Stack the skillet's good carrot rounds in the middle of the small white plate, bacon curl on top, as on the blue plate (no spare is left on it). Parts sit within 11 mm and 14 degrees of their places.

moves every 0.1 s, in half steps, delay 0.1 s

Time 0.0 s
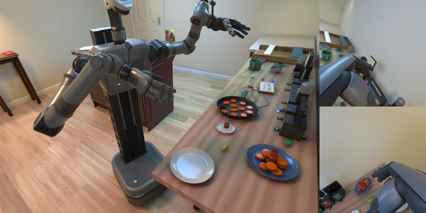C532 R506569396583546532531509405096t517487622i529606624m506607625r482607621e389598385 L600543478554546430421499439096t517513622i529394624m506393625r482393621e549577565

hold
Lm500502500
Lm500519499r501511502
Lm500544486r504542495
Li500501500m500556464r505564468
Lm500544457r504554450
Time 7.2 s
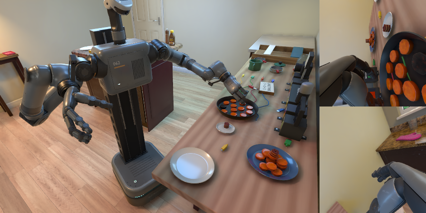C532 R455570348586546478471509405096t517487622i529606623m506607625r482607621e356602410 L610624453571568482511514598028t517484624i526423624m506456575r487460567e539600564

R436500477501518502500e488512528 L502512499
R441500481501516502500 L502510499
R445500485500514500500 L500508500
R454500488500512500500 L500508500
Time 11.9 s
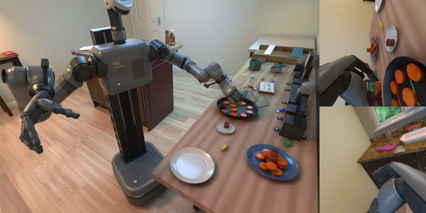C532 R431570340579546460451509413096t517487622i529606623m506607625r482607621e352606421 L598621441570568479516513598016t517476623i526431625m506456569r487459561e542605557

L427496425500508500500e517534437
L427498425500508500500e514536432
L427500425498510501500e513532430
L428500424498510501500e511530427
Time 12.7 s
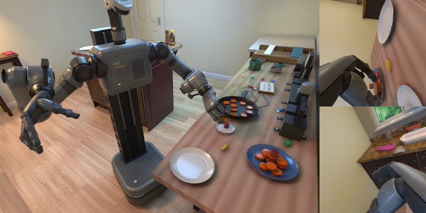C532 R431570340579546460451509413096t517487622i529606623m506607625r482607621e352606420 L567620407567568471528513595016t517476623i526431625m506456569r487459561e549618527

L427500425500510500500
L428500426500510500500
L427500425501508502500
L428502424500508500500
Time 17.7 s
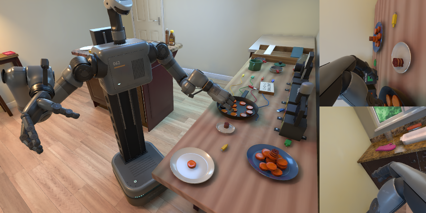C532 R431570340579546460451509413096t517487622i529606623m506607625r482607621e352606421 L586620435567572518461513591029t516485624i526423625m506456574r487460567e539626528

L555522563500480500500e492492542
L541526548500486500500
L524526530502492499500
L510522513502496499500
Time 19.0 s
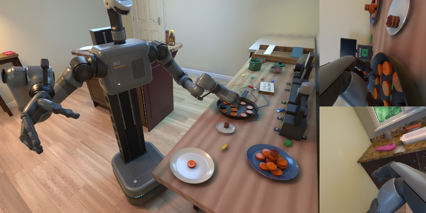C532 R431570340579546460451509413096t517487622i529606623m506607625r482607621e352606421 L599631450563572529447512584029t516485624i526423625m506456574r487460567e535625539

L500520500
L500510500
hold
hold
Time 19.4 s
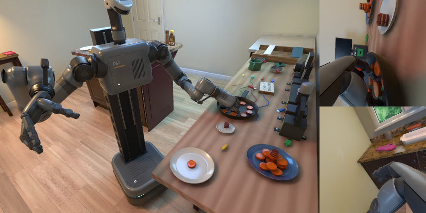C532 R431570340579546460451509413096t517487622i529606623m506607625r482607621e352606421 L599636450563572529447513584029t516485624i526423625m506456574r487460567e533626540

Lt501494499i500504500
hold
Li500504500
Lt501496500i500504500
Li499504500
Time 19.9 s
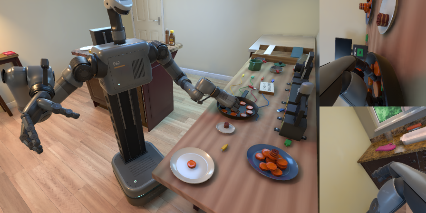C532 R431570340579546460451509413096t517487622i529606623m506607625r482607621e352606421 L599637450563572529447513584022t517480623i526426625m506456574r487460567e533626540

Lt500497500i500504500
Lt500497500i500505500
Lt500497500
Lt500499500i500502500
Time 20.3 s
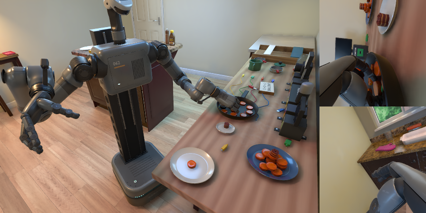C532 R431570340579546460451509413096t517487622i529606623m506607625r482607621e352606421 L599636450563572529447513584018t517477623i526429625m506456574r487460567e533626540

Lt501496499i500505498m500500498r500500498
Lm500500497r500500497
Li499505499
Lt500496500m500500497r500500497
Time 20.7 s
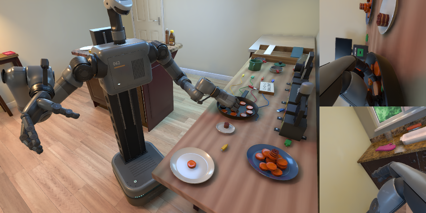C532 R431570340579546460451509413096t517487622i529606623m506607625r482607621e352606421 L599637450563572529447513584017t517477623i526430624m506456573r487460565e533626540

Lm500500497
Lr500499498
L500498500
L500486500
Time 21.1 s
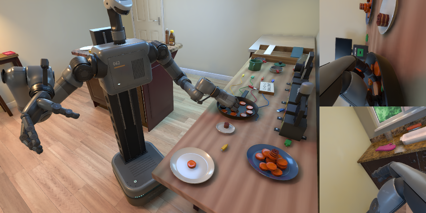C532 R431570340579546460451509413096t517487622i529606623m506607625r482607621e352606421 L599636450563572529447513584017t516477624i526430625m506456569r487459562e533626540

L498468497500502500500
L490446487500508500500
L477436472500518500500
L457444449500528500500
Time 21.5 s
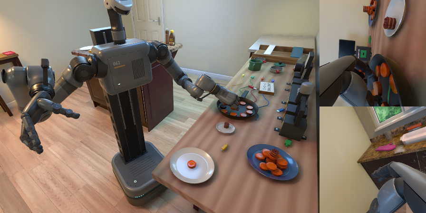C532 R431570340579546460451509413096t517487622i529606623m506607625r482607621e352606421 L598630449564572528449513585017t516477624i526430625m506456569r487459562e535625539

L442460432500534500500
L441476426500536500500e523494475
L441488426498538501500e521492476
L442494427498538501500
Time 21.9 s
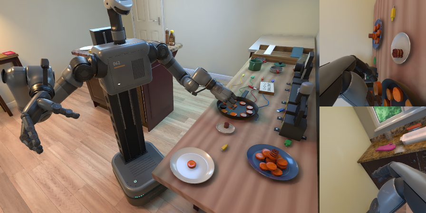C532 R431570340579546460451509413096t517487622i529606623m506607625r482607621e352606421 L587621435569572512471512595017t516477624i526430625m506456569r487459562e540623533

L442498432498538501500t501495499r500500499
L445500432501538502500t501494499i499506499m500500499
L446500434501538502500t501493499m500500498r500500498
L449500435498538501500i499507499
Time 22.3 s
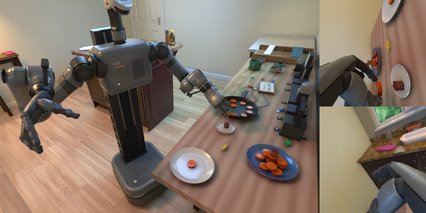C532 R431570340579546460451509413096t517487622i529606623m506607625r482607621e352606421 L575620419569572492499512599017t516476624i526430625m506456569r487459561e544622528

L449500435498538501500m500500498r500499498
L449500435498538501500m500500498
L450502437498536501500
L449500435499538503500
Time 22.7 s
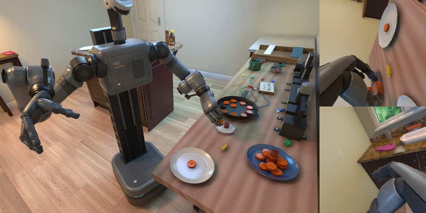C532 R431570340579546460451509413096t517487622i529606623m506607625r482607621e352606421 L563620404564572473527512596016t516476624i526431625m506456566r487458559e547621521

L449500435499538503500
L449500435500538500500
L448500433500538500500
L448500430498538501500
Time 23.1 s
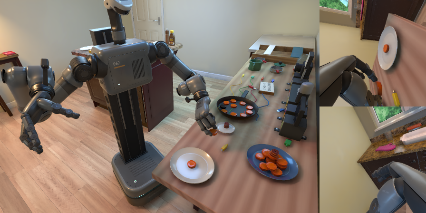C532 R431570340579546460451509413096t517487622i529606623m506607625r482607621e352606421 L552620389554572456552512584016t516476624i526431625m506456566r487458559e552617511

L447502429498538501500
L445504428499538503500
L444508426499538503500
L443514425500538500500
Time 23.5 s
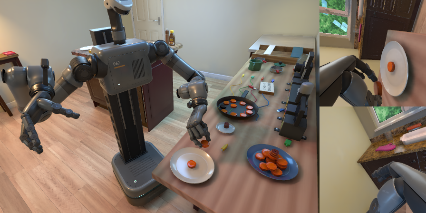C532 R431570340579546460451509413096t517487622i529606623m506607625r482607621e352606421 L539620373539572443574512566016t516476624i526431625m506456566r487458559e555611498

L445524428500534500500
L455536443499528503500e483488443
L470540460499522503500
L485534481500514500500
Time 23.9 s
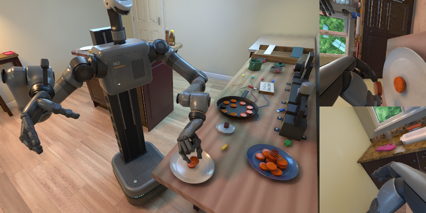C532 R431570340579546460451509413096t517487622i529606623m506607625r482607621e352606421 L528626357524572435588512546016t516476624i526431625m506456566r487458559e554606484

L496522493500506500500
Lt502495499i500505499
Lt502496499i500504499m500500501r500501501
Lm500500502
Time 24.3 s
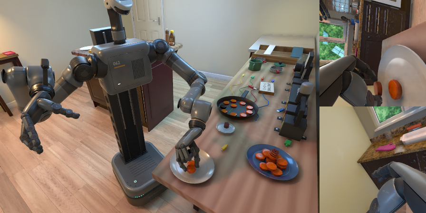C532 R431570340579546460451509413096t517487622i529606623m506607625r482607621e352606421 L526631354519572433591513540016t516476624i526431625m506456566r487458559e553606481

Lr500501502
L501502502t500496499m500500502
L501508502
L498514501
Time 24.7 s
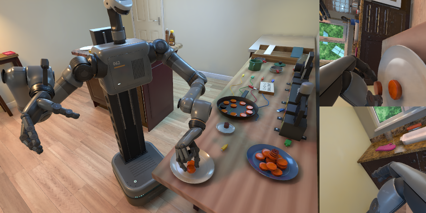C532 R431570340579546460451509413096t517487622i529606623m506607625r482607621e352606421 L526631354519572434591513540017t518476623i526430625m506456568r487459560e553606481

L498520501
L500522500
L500518500
L500510500
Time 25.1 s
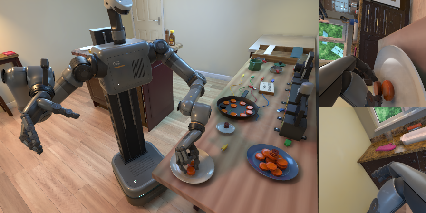C532 R431570340579546460451509413096t517487622i529606623m506607625r482607621e352606421 L525635354519572434591513540017t517477623i526430625m506456568r487459561e552608482

L501504502
hold
hold
hold
L500500500t501497500i500503500
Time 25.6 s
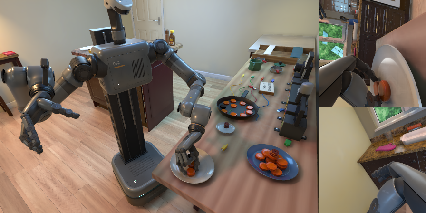C532 R431570340579546460451509413096t517487622i529606623m506607625r482607621e352606421 L525636355519572433591513540017t517477623i526430625m506456568r487459561e552608482

Lt500499500i500501500
L500498500t500501500i500499500
Lt500502500i500498500
L502488499t500502500i500498500
L503476501t500503500i500497500
L506454510502492499500t500502500m500500502r500500502
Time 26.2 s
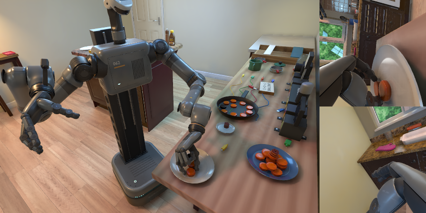C532 R431570340579546460451509413096t517487622i529606623m506607625r482607621e352606421 L526635354519572434591513540020t517478623i526429625m506456568r487459561e552608482

L514438524505484501500m500500504r500501504
L529442546506474503500t500501500m500500505r500501504
L543456563507466505500m500500504r500501504
L547474570510464506500m500500503
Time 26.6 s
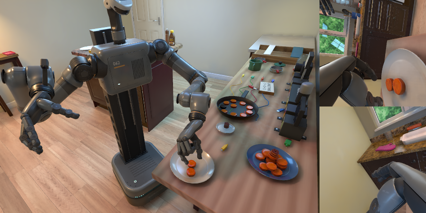C532 R430570340579546460451509413096t517487622i529606623m506607625r482607621e352606421 L529624360526574438585512551022t517480623i526426625m506456572r487460564e555606486

L547484570510464506500
L546492568510464506500
L545496566508464507500
L544498565508464507500
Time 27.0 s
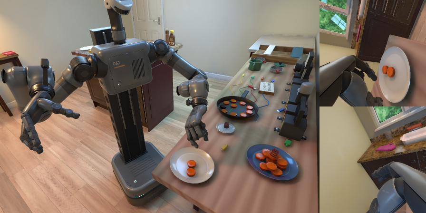C532 R431570340579546460451509413096t517487622i529606623m506607625r482607621e352606421 L540620376537580453568511573023t517481623i526426625m506456575r487460566e557609498

L542500566509464508500
L543500563508464509500e494514542
L543500563507464508500
L542502561507464508500
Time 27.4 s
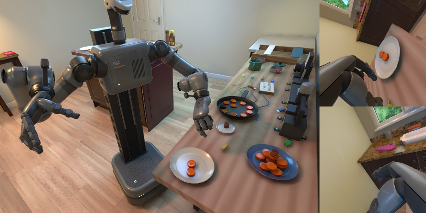C532 R431570340579546460451509413096t517487622i529606623m506607625r482607621e352606421 L549620391543585468545511589023t517481623i526426625m506456575r487460566e557612509

L542500561508464509500
L543500563506464510500
L543500563503466510500
L546500564503466510500
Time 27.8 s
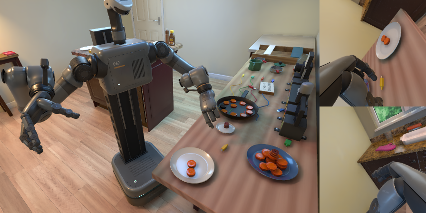C532 R431570340579546460451509413096t517487622i529606623m506607625r482607621e352606421 L558620405543589484519509598023t517481623i526426625m506456575r487460566e555613518

L546500564504464511500
L544500565504464511500
L545500566503464510500
L547502570501464509500
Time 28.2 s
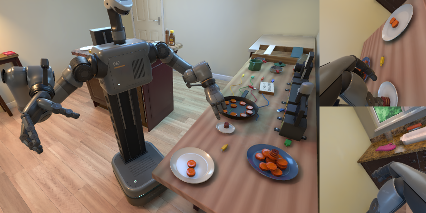C532 R431570340579546460451509413096t517487622i529606623m506607625r482607621e352606421 L568620420537593496492508599023t517481623i526426625m506456575r487460566e553613527

L549504573499464510500
L550508575500464512500
L550514575499464510500
L545522566500470507500
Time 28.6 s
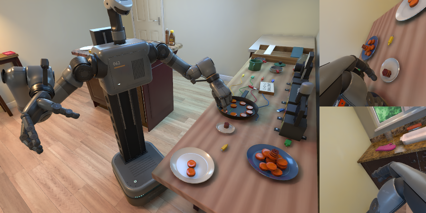C532 R431570340579546460451509413096t517487622i529606623m506607625r482607621e352606421 L578621436529596505464506593023t517481623i526426625m506456575r487460566e548615538

L536528555500476507500
L523528535500484504500
L511522515501492502500
L504512502500496500500
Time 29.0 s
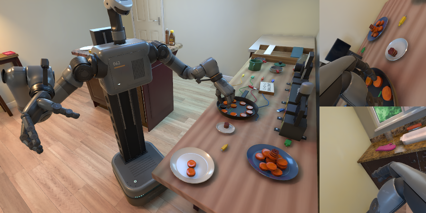C532 R431570340579546460451509413096t517487622i529606623m506607625r482607621e352606421 L586626448523597508447505585023t517481623i526426625m506456575r487460566e542616545

L500504500
hold
hold
L500508500t500502500i500498499
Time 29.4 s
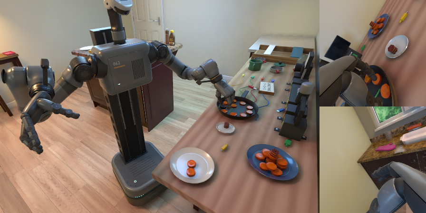C532 R431570340579546460451509413096t517487622i529606623m506607625r482607621e352606421 L586628449522597509446505584023t517481623i526426625m506456575r487460566e541617546

L501518497
L499530498t500502500i500498500
L500538500
L500532500
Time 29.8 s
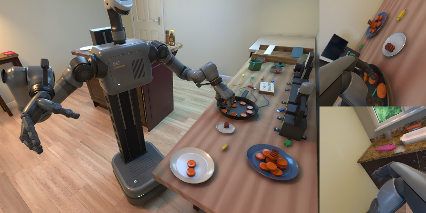C532 R431570340579546460451509413096t517487622i529606623m506607625r482607621e352606421 L586633449522597509446505584026t517482623i526424625m506456575r487460566e540618546

L500520500
L500510500
hold
hold
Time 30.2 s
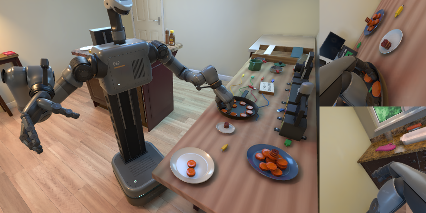C532 R431570340579546460451509413096t517487622i529606623m506607625r482607621e352606421 L586636449522597509446505584025t515482623i526424625m506456575r487460566e538618547

L498504501t503502501
Lt502497501i499504500
L498502501t502495500i500506500
L498500501t502494500
Lt501494500i499506500
Li499506500
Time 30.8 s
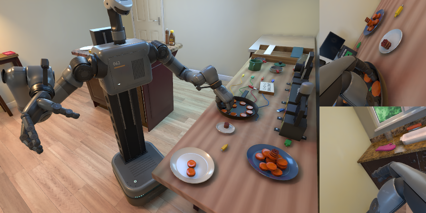C532 R431570340579546460451509413096t517487622i529606623m506607625r482607621e352606421 L586636449522597509446505584019t516478624i526428625m506456575r487460566e538618547

Lt500499500i499504500
Lt501497499i500505499
L500500500t501493498i500507498m500500497r500500497
L500490500
L499476498t501492499i500507499m500500497r500500497
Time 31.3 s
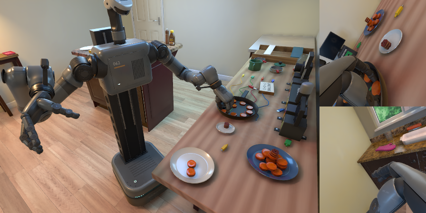C532 R431570340579546460451509413096t517487622i529606623m506607625r482607621e352606421 L586636449522597509446505584016t517476624i525431625m506456574r487460566e538618547

L494454490500502500500t501495499i500505499m500500497r500500497
L485440478500504500500m500500497
L468442456500506500500m500500497r500499498
L449454435500508500500
